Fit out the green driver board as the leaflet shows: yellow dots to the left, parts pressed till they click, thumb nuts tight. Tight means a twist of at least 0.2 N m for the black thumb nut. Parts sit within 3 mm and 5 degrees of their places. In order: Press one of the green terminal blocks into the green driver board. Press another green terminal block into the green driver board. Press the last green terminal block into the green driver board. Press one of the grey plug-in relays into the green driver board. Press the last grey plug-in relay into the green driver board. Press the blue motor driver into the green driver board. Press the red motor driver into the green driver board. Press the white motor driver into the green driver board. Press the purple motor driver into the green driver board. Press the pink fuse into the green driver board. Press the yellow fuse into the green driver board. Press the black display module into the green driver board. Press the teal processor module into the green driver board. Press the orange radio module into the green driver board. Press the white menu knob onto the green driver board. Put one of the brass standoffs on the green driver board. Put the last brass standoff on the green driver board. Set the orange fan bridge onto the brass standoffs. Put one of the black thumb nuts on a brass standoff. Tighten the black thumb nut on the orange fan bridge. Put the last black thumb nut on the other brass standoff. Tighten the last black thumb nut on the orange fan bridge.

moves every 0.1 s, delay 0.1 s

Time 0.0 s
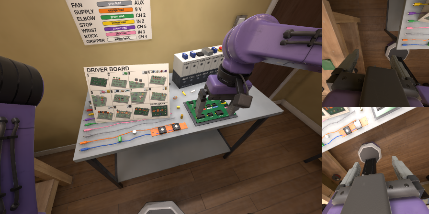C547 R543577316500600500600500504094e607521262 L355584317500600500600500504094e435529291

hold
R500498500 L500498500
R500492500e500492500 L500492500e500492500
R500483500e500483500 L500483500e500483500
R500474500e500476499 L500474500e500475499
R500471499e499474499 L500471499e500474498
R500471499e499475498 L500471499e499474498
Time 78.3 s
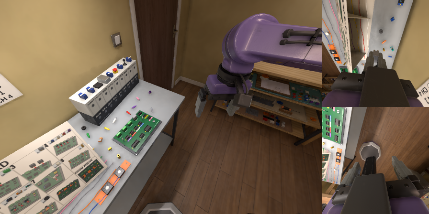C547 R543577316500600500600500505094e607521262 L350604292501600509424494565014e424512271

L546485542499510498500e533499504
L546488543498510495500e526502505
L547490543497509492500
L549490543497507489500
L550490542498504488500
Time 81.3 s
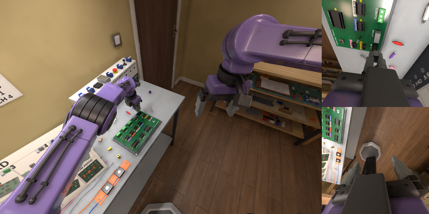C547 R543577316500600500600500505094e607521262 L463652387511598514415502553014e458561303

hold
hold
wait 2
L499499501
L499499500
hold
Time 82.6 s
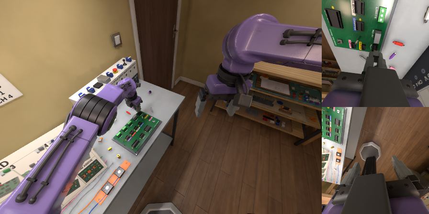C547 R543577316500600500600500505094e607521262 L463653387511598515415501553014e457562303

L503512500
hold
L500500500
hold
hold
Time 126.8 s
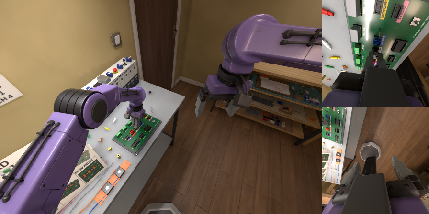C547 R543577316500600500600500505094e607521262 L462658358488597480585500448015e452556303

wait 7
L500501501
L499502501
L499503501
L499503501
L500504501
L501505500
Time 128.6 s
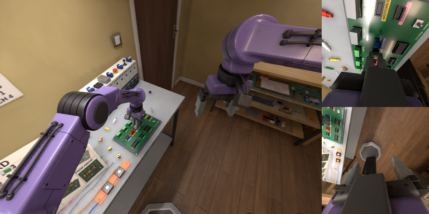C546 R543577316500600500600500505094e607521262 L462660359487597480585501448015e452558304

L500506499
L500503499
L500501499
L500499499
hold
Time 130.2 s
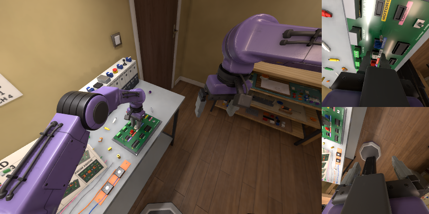C547 R543577316500600500600500505094e607521262 L462660359488597480585500448028e452558303

L500496500
L500490501
L500480500
L500468500
L500465499
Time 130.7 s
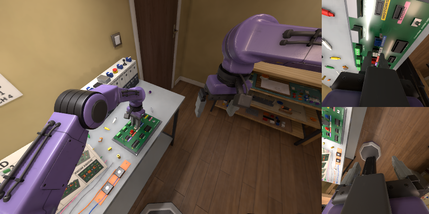C547 R543577316500600500600500505094e607521262 L462657359487597480585500448024e452555302

L500470500
L500482500
L500492500
hold
hold
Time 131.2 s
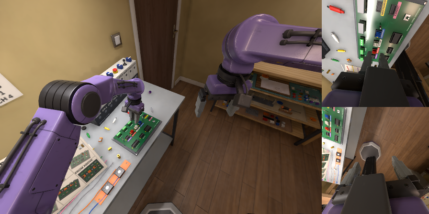C547 R543577316500600500600500505094e607521262 L462645359488597481585500447024e452547300

hold
hold
B500500493
B500500481
B500500466
L502499500 B500500453
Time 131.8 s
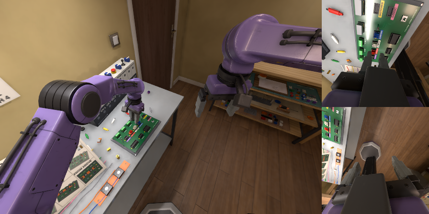C547 R543577316500600500600500505094e607521262 L462645359488597480585500448024e452547300

R503500499 L503499500 B500500442
L503499500500501500500 B500500433
B500500427
R501500499 B500500424
B500500424
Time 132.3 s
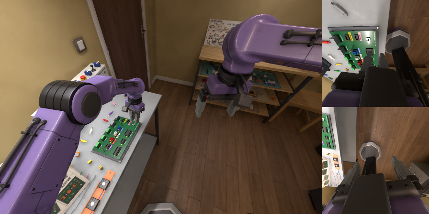C547 R543577316500600500600500505094e607521262 L462645359488597480585500447024e452548300

B500500426
B500500431
B500500438
B500500448
R498499500 B500500460
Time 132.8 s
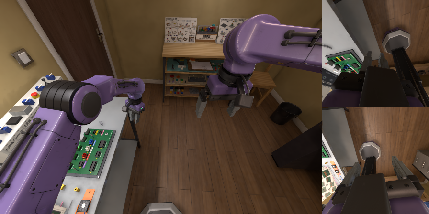C547 R543577316500600500600500505094e607522262 L462645359487597480585500447024e451548300

L498500500 B500500474
R497500500 B500500488
L497500499500499500500 B506500497
B518500500
R499500503 B534500500
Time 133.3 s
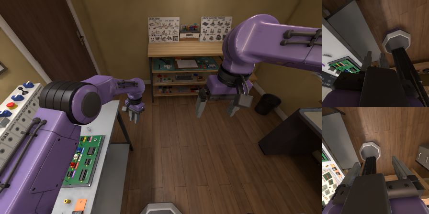C546 R543577316500600500600500505094e607521263 L462645359487597480585500447024e452548301

B547500500
B555500499
B559500498
B558500498
B552500498
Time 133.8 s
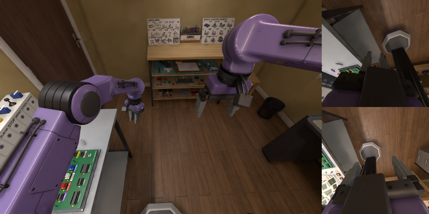C547 R543577316500600500600500504094e607521261 L462645358487597480585500448024e452547299

B542500498
B528500499
B513500500
hold
hold
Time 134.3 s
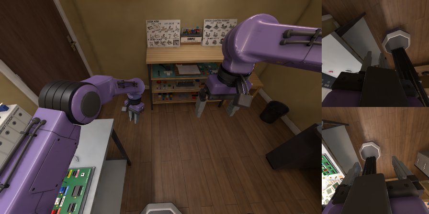C547 R543577316500600500600500504094e607521260 L462646358488597479585500448024e452547298

hold
hold
L500502503
hold
hold
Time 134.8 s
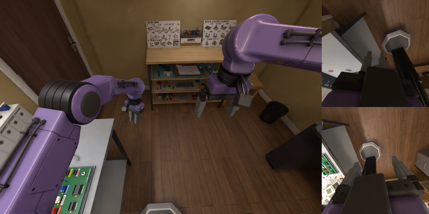C547 R543577316500600500600500505094e607521262 L462645359487597480585500448024e452547300

hold
hold
hold
hold
L495495500501500500510
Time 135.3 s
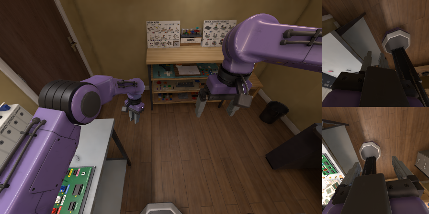C547 R543577316500600500600500505094e607521262 L462645359488597480585500448024e452547301

L488489499502499499500
L473485498506498496500
L458487498509496494500
L445493498511495493500
L439499497510494494500
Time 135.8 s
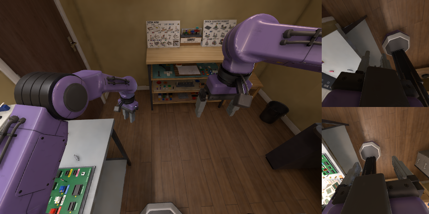C547 R543577316500600500600500505094e607521262 L453641358492599486586500450034e445539298

L436504496508494496500
L436506496506493497500
L436507495504493498500
L436508495502492499500
L435509495501492500500
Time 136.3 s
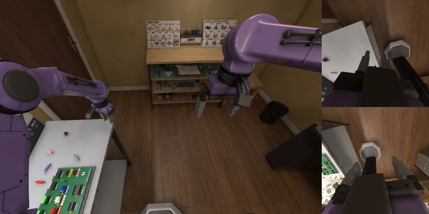C547 R543577316500600500600500505094e607521262 L424642357500600498591499459034e427533293

L435509495501492500500
L435509495501492501500
L435509494500492501500
L435510494500492501500
L435510495500492500500
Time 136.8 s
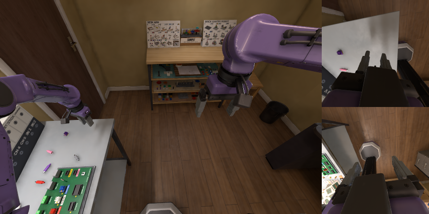C547 R543577316500600500600500505094e607521262 L394647355500600500596500471034e412539292

L436511495500492500500
L436513495500493500500
L440517495500494501500
L447520496501494501500
L465521498
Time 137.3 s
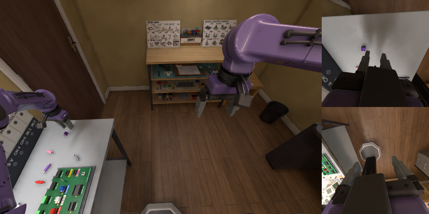C547 R543577316500600500600500505094e607521262 L364652352501600499598499483034e398552290

L482520499501498501500
L495513501
hold
hold
L500500500500500500500
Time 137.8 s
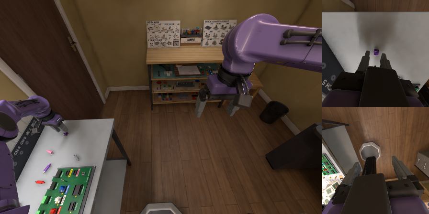C547 R543577316500600500600500505094e607521262 L354660351500600500599500486034e394563291

hold
hold
hold
hold
hold
hold
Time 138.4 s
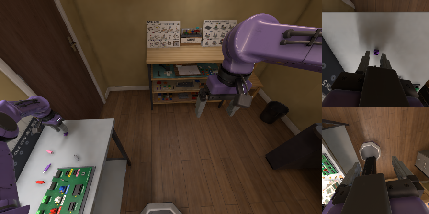C547 R543577316500600500600500505094e607521262 L354660352500600500599500486034e394563291

L502505499500499500500
L503510498
L503514497
L502515498
L501512499
L501509499
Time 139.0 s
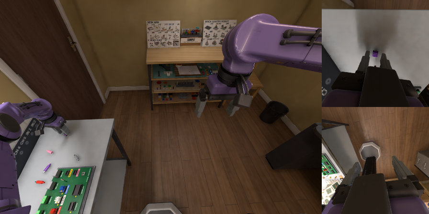C547 R543577316500600500600500505094e607521262 L355664351500600500599500487034e395565291

L500504500
hold
hold
hold
L500500500500499500466
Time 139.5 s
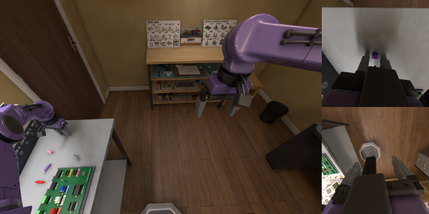C547 R543577316500600500600500505094e607521262 L355667351500600500599500487034e395567292

hold
hold
hold
L500496500
L500489500
L503481500500501500500
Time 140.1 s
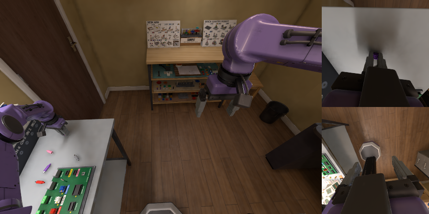C547 R543577316500600500600500505094e607521262 L355666351500600500599500488015e395567291

L510475499500502500500
L523475498500504500500
L539479497500505500500
L551484495499507500500
L558487495499507500500
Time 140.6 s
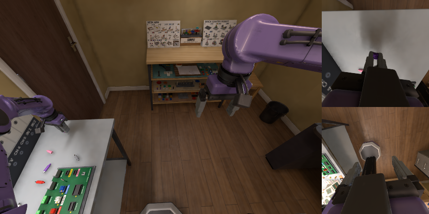C547 R543577316500600500600500505094e607521262 L363657350500600501599500484015e397553290

L560489494499508499500
L561490494500508499500
L562491494500508499500
L562492495500508500500
L562493495499508500500
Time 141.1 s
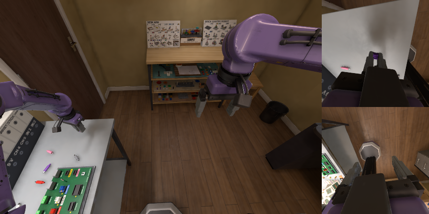C547 R543577316500600500600500505094e607521262 L390652348500600501596500472015e409538290

L561493495499507499500
L561493495499507499500
L561493495500507499500
L561494494500508500500
L561494494500508500500
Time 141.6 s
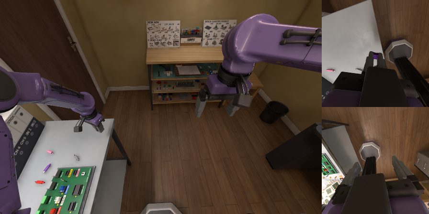C547 R543577316500600500600500505094e607521262 L419648345500600500592500460015e424530290

L560494495500508500500
L557494495500507499500
L547495496500506499500
L533497497
L519498498
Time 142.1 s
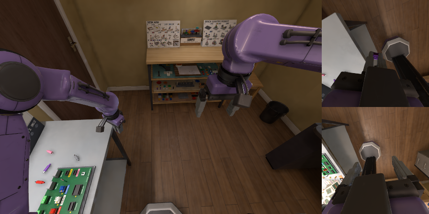C547 R543577316500600500600500505094e607521262 L445646343500600500586501450015e438526289

L509499499500501500500
hold
L500500500
hold
hold
B496500500
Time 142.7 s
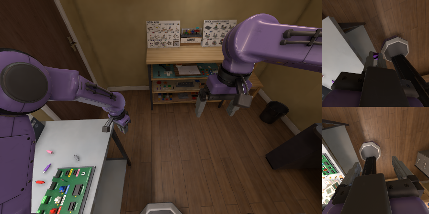C547 R543577316500600500600500505094e607521262 L451645342500600500585500448015e441526289

B486500500
B471500500
B457500500
B447500500
B442500500
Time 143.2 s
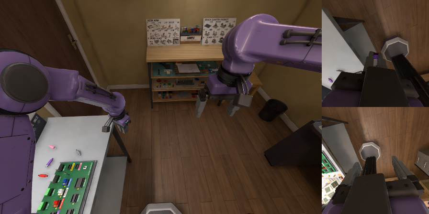C547 R543577316500600499600500504094e607521260 L451646342500600499585500448015e441526287

B441500500
B446500500
B454500500
B466500500
B481500500
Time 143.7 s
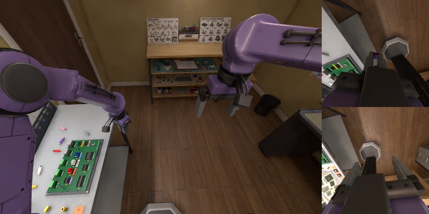C546 R543577316500600501600500505094e607521263 L451645343500600501585501448015e441526290

B494500504
B500500513
B501500526
B501500540
R497498497 L498499497500500499500 B500500553
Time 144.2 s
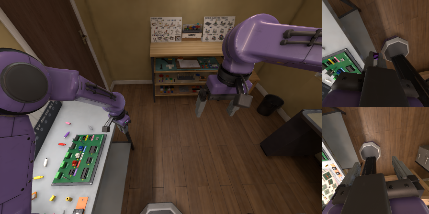C547 R543577316500600500600500505094e606521261 L450645342499600500585501448015e441526288

L497499497 B500500563
B500500569
R499501502 B500500574
R500501502 L500500501 B500500576
B500500575
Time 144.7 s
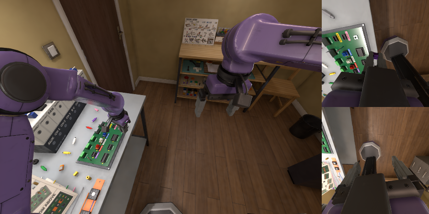C547 R542577316500600500600500505094e607521262 L450645342500600500585500448015e441526289

B500500571
B500500565
B500500557
B500500546
R502500500 L502500500 B500500533
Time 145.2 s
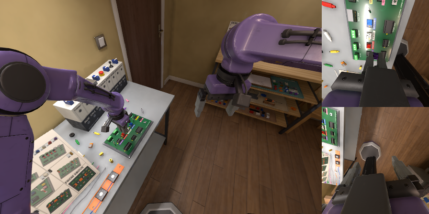C547 R542577316500600500600500505094e607521262 L450645342500600500585500448015e441526289

L502500500 B500500519
R502500499
R502500499 L502499500
hold
hold
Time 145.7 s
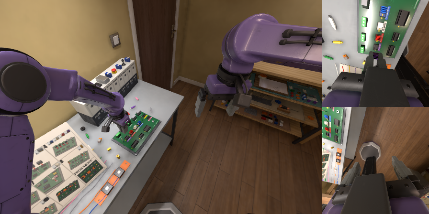C547 R543577316500600500600500505094e607521262 L450645342500600500585500448015e441526289

hold
hold
hold
L500500500
hold
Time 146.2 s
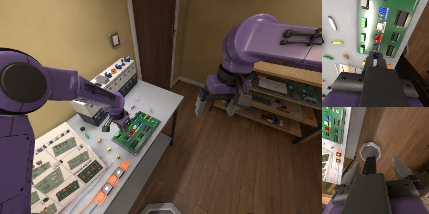C547 R543577316500600500600500505094e607521262 L451645342500600500585500448015e441526289

hold
hold
L499505499
L499512497
L500524497
L500531498500499500500
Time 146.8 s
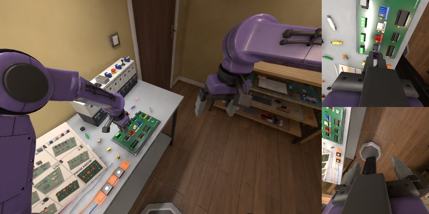C547 R543577316500600500600500505094e607521262 L450647342500600500586500448015e441527290

L500529499
L500521500
L500511500
hold
hold
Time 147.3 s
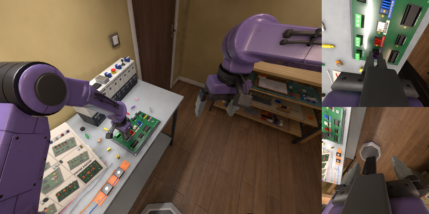C547 R543577316500600500600500505094e607521262 L450658341500600500586500449015e442534295

hold
L500500500
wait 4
L500501500
L500503500
L499504500
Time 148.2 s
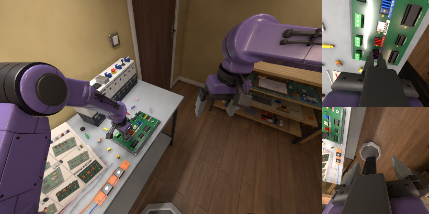C547 R543577316500600500600500505094e607521262 L450658342500600500586500449015e442534295

L499504500
L500504500
L500505500
L500506500
L500507500
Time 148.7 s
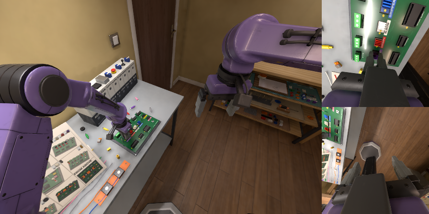C547 R543577316500600500600500505094e607521262 L450660342500600500586500449015e442535296

L500509500
L500509500
hold
hold
L500503500
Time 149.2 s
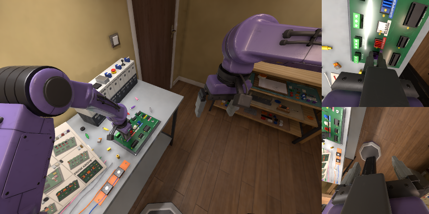C546 R543577316500600500600500505094e607521262 L450661342500600500586500449015e442536297

L500501500
L500500500
L500499500
hold
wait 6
L500499500500500500514
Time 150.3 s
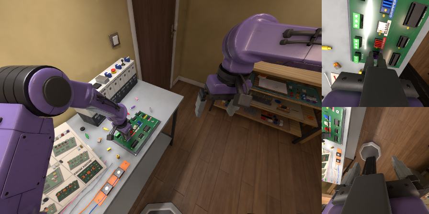C547 R543577316500600500600500505094e607521262 L450661342500600500586500449015e442536296

L500499500500500500509
hold
hold
L500495499
L500486499
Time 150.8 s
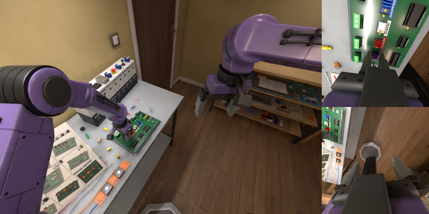C547 R543577316500600500600500505094e607521262 L450661342500600500586500449024e442536296

L498473499500498500500
L496461497500495500500
L490452491499490501505
L483448485499484501500
L474449478498479501497
